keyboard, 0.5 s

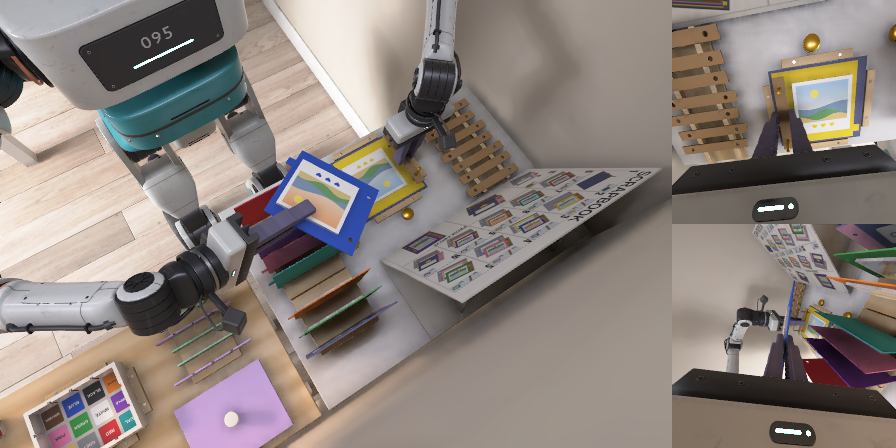R -24 612 234, 70 36 61, -27 93 -24, 5. L 186 822 452, 0 100 1, -85 0 -52, 19. Base. Camera 859, 4 94 33, 100 -4 0

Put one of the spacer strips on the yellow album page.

R> x5 L> f12 z15
